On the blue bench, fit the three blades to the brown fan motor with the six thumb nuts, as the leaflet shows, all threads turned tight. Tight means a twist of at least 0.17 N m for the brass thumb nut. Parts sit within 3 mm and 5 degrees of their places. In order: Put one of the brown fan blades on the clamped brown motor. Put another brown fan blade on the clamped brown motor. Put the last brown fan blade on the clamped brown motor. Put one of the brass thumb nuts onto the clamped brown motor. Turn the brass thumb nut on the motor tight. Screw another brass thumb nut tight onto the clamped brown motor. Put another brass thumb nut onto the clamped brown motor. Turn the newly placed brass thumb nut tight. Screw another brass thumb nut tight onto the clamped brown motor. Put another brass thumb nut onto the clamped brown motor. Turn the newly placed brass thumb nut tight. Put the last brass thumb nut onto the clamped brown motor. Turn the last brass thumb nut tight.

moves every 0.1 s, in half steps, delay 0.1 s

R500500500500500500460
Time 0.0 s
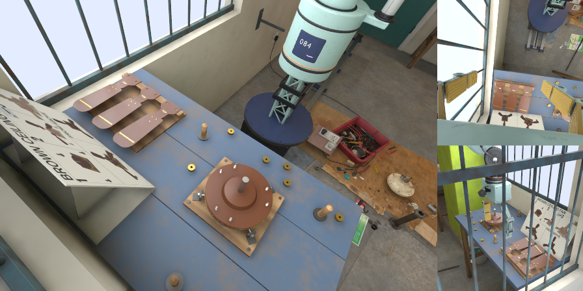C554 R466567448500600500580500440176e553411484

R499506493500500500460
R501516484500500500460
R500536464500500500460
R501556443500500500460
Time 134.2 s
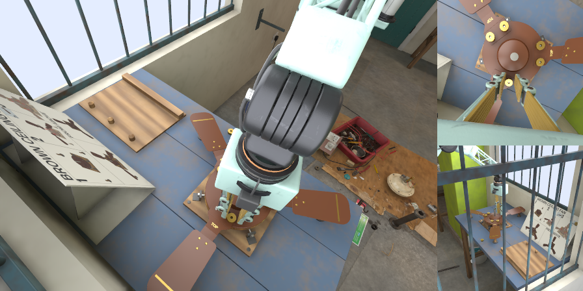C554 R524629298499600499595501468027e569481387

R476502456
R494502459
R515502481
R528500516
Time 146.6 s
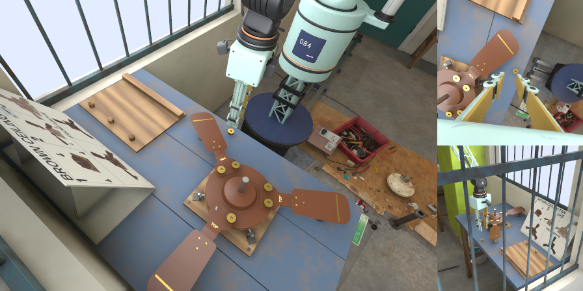C554 R528626372500600499536501593036e564439420

R501562517502476499500
R501546502
R500528500501498502500
R500510500
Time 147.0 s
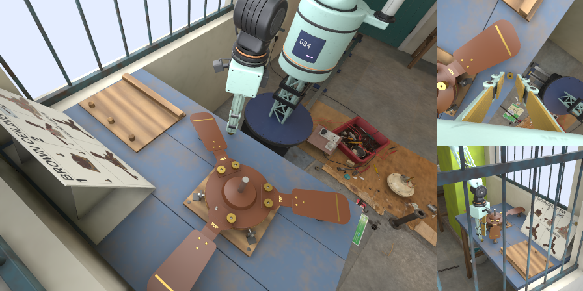C554 R528638375501600500521500598036e559447417

hold
hold
hold
hold
R500512500
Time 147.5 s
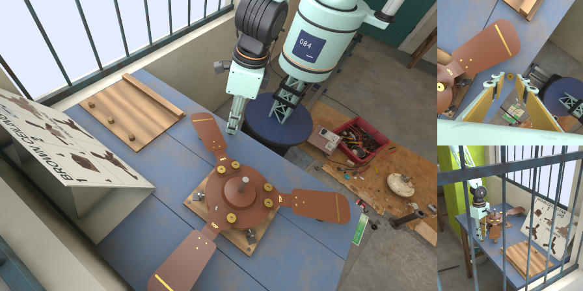C554 R528639375500600500521500598036e559448416

R502522499
R502530499
R500530500
R500524500
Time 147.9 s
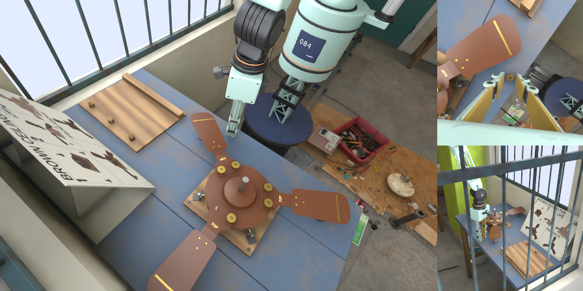C554 R528645375500600500521500598036e557452413

R500514500
R500504500500500500500
hold
hold
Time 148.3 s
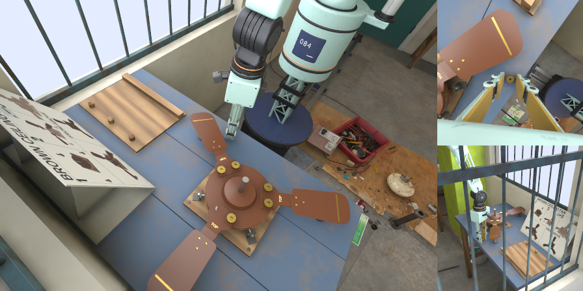C554 R528646375500600500521500598036e556453413

R500500500500500500464
hold
hold
hold
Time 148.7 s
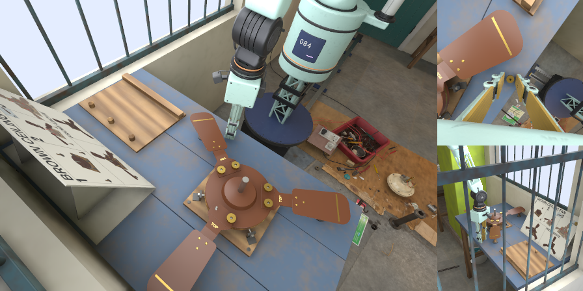C554 R528646375500600500521500598030e556453413

hold
hold
hold
hold
R500486500
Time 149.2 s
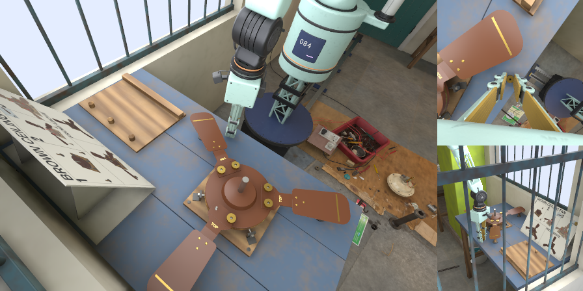C554 R528646375500600500521500598021e556453413

R500470500
R502442499
R499424493
R496418478
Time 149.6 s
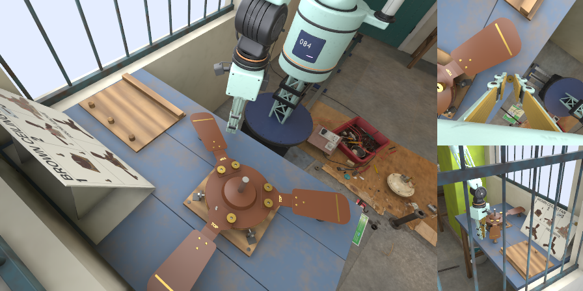C554 R528635375499600499521501598021e560445417

R490426455
R484442421
R480458396502502499500
R476478382
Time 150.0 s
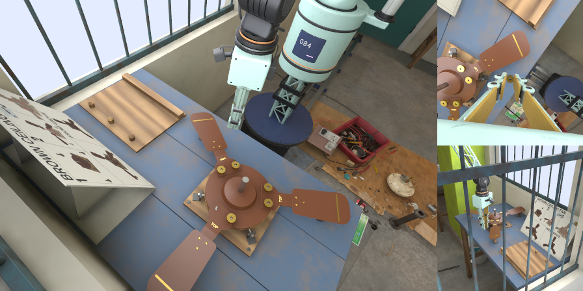C554 R525622360500600501522499598021e565442417

R475490377
R474498376496502501500
R474506376
R474510376
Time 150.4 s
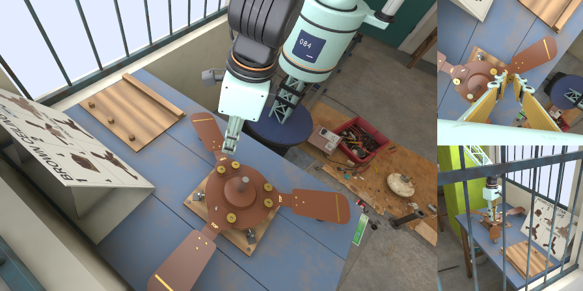C554 R520620334501600502523497597021e565455405

R475512377
R479512385
R480514396
R482516418
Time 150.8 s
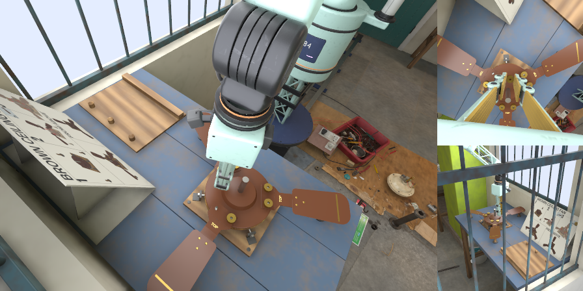C554 R516622312501600503523497597021e564469396

R486516437
R495518464494502502500
R498518484
hold
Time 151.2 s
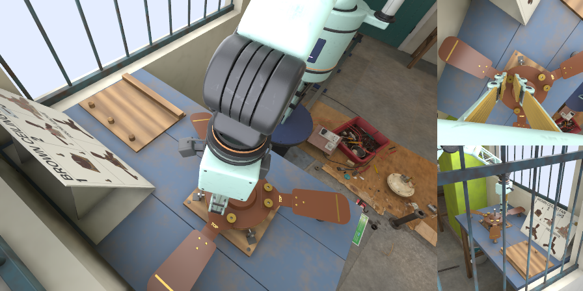C554 R514625301501600501523499597021e564481389

hold
R500500500
hold
hold
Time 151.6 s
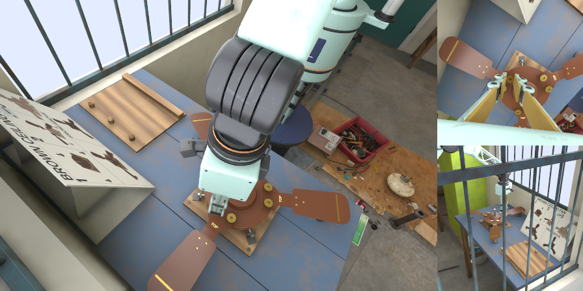C554 R514626301500600500523500597021e564481390

hold
R500504500
R500510500
R500514500
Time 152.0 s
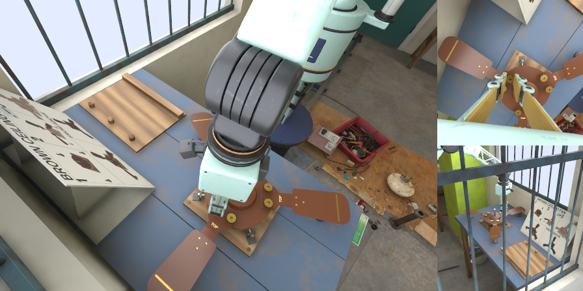C554 R514627301500600500523500597021e563481389

R500512500
R500510500
R499508498
hold
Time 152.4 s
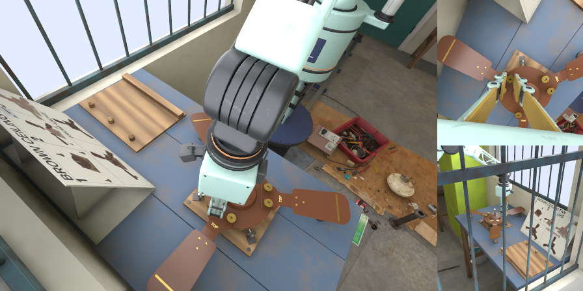C554 R514629301500600500524500597021e563483389

R500502500
hold
hold
R500502500498514501500
R500502500500534500500
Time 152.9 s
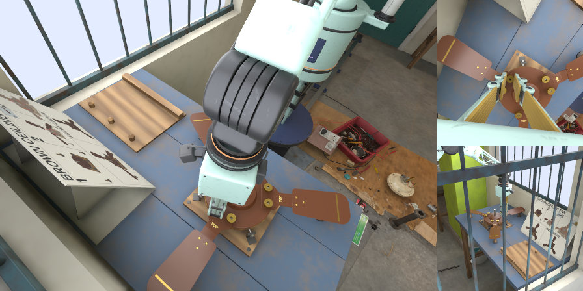C554 R514629301500600500524500597021e563483389

R500502500500556500500
R500502500500572500500
R500502500500578500500
R500502500500580500500
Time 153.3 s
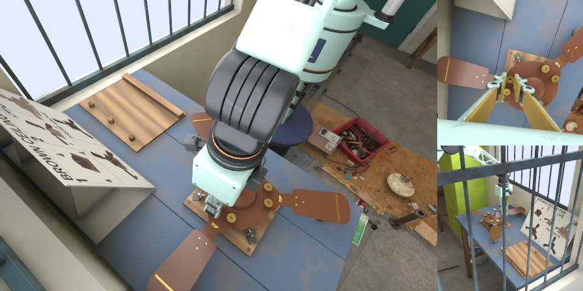C554 R514629301500600500564500577021e563483389

R500502500500580500500
R500502500500580500500
R500502500500580500500
R499502498500580500500
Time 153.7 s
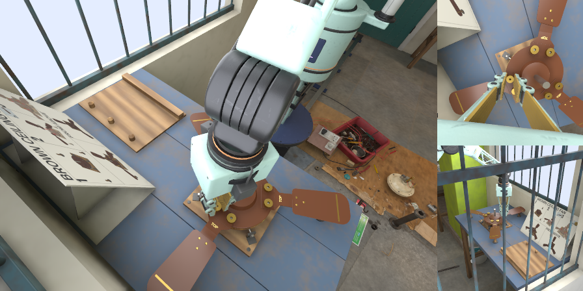C554 R514629301500600500594500534021e563483389

R499502498500580500500
R499502498500580500500
R500502500500580500500
R500502500500576500500
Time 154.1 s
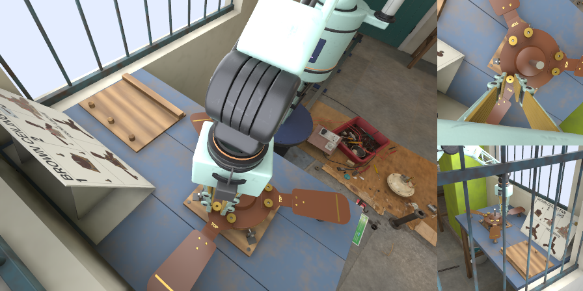C554 R514629301500600500594500467021e563483389

R499502498500562500500
R499502498500544500510
R499502498500522500504
hold
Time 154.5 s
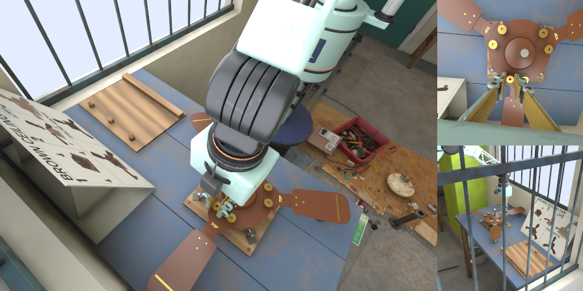C554 R514629301500600500575500433022e563483388

hold
hold
hold
R503500500
R514498505
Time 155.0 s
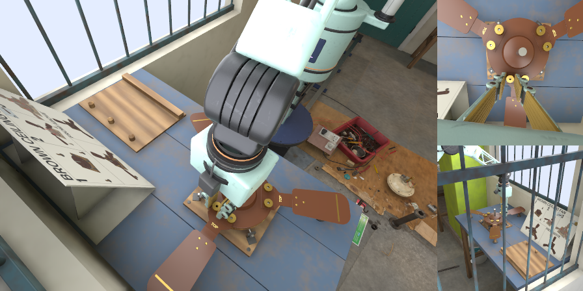C554 R514630301500600500573500431026e563483388

R522498508
R509498515
R493498521
R488498514
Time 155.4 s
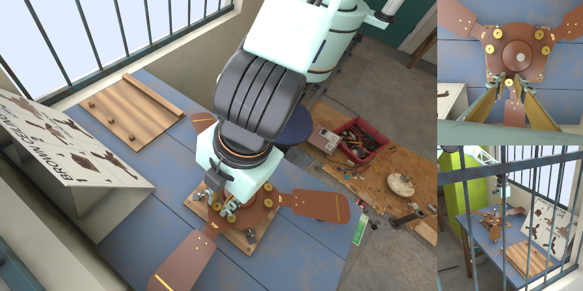C554 R516629303500600500573500431026e564480390

hold
R494500505
hold
R491502502
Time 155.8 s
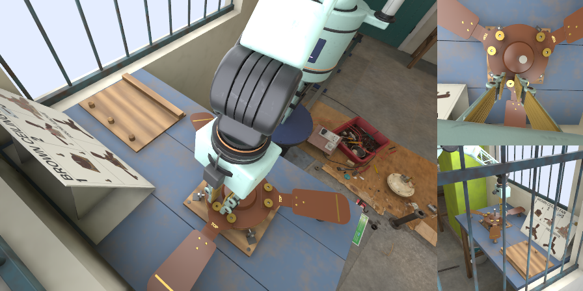C554 R516629304500600500573499432027e564480390

R476502486
R463500468
R477502467501502502500
R504502479
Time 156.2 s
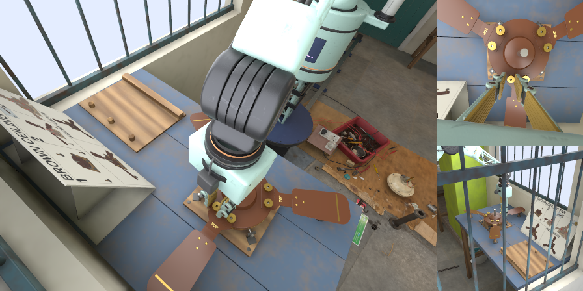C554 R512629300501600500573499432027e562484388

R528502504
R536500527
R520498535
R493498523
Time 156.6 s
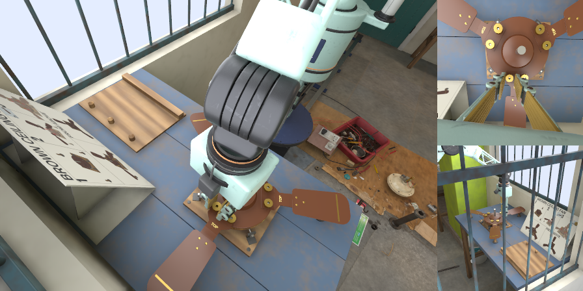C554 R516630302500600500572500431026e564480389

R469498496
R464500473
R479500466
R504500476
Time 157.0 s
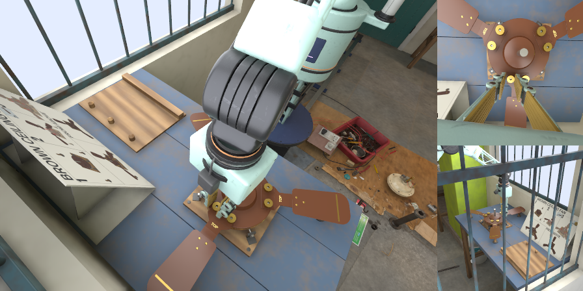C554 R513629300501600500573499431027e562484389

R531502504
R538500529
R521500534
R493498523
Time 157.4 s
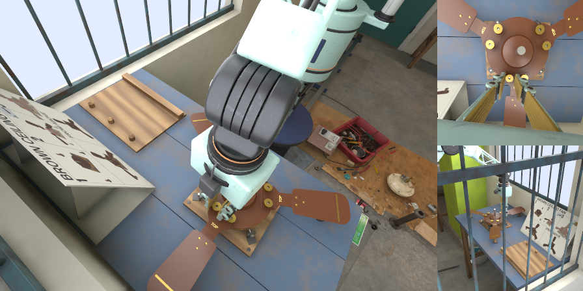C554 R516630302499600500573500431026e565480389

R469500496
R462500471
R479502466
R507502477
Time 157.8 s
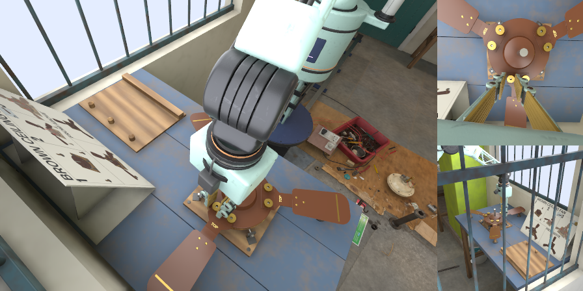C554 R512629299501600500573500431026e562487388

R531500504
R538500529
R521498534
R493498523
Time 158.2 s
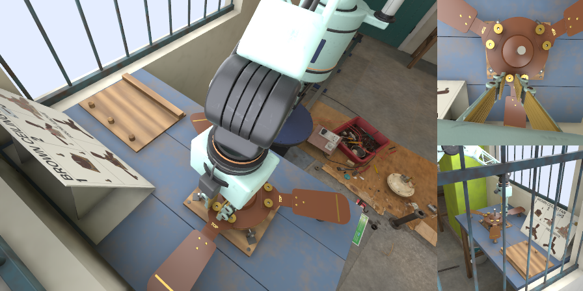C554 R516630302499600500573501431026e565480389

R468500497
R464502473
R479502466
R506502475
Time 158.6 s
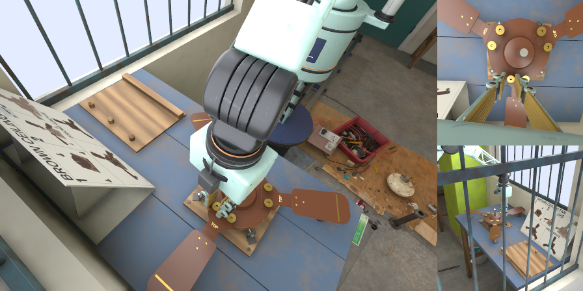C554 R513629300501600500573499432027e562484389

R531502504
R538500529
R521498534
R493498523
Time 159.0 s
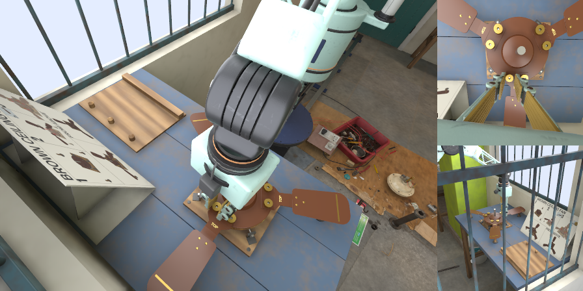C554 R515630301499600500573501431026e564483388

R469500496
R464500473
R479502466
R507502477
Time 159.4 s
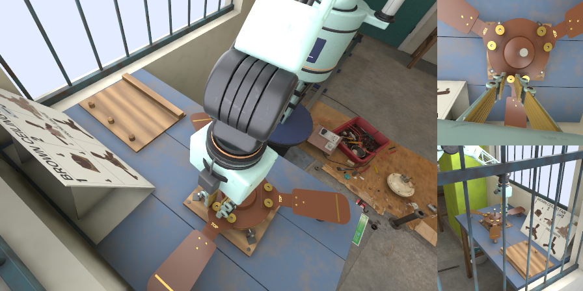C554 R512629300500600500573500432027e562484389

R531502504
R536498527
R520498532
R496498524
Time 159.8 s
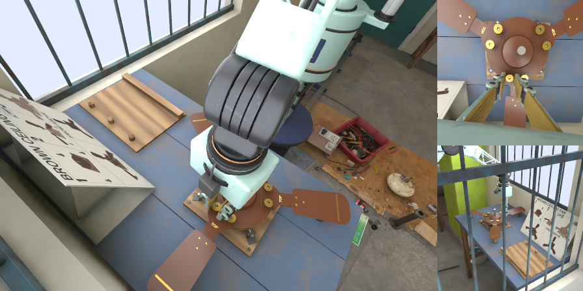C554 R516630302500600500573500431026e564481389

R470498498
R464500473
R479502466
R506502475
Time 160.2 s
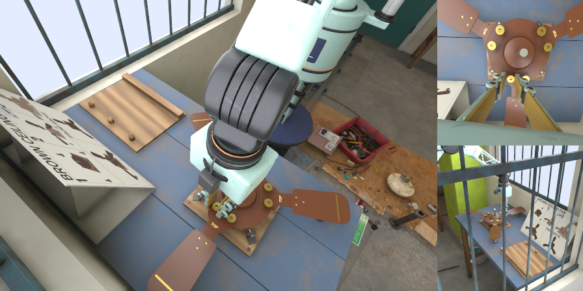C554 R512629299500600500573500431027e562486388

R530502502
R538500529
R521498534
R493498523
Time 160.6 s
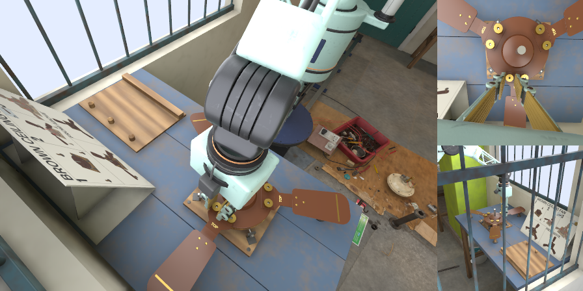C554 R516630302499600500573501431026e565480389

R469500496
R464500473
R479502466
R507502477
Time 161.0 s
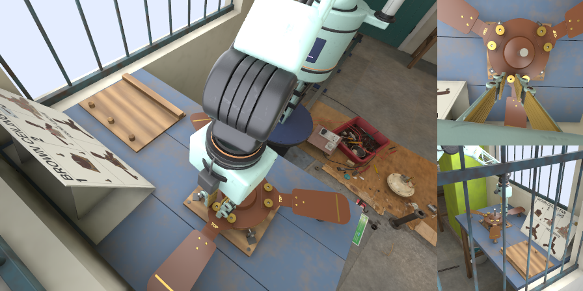C554 R512629300500600500573500431027e562484388

R531500504
R538498529
R521498534
R493498523
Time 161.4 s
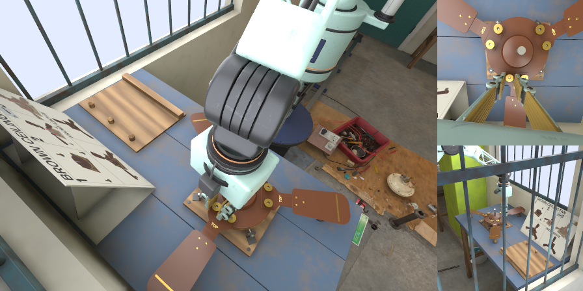C554 R515630301500600500572500431026e564482388

R469500496
R464500473
R479502466
R504500476
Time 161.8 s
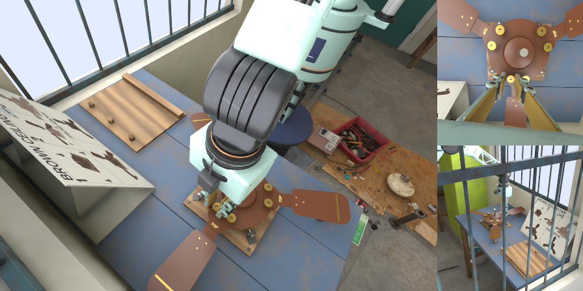C554 R512629299501600500573499431026e562487388

R530502502
R538500529
R521498534
R493498523
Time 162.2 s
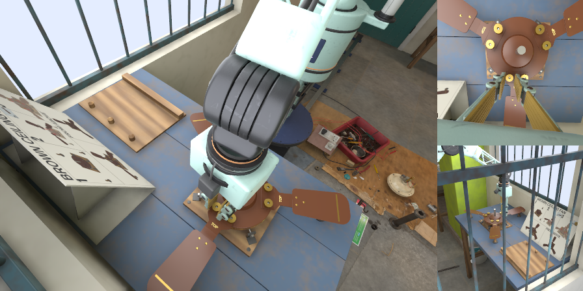C554 R515630301500600500573500431026e564483388

R469500496
R464502473
R480502468
R503502475
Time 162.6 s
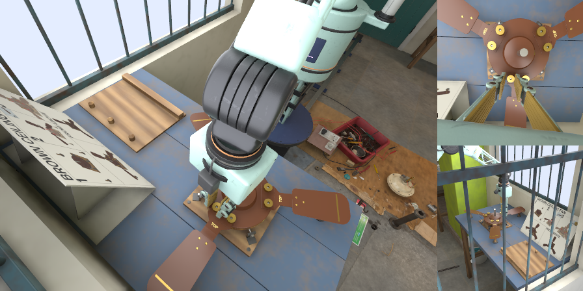C554 R512629299501600500573499431026e562486388

R514502499
R515500519
R510500520498500501474
hold
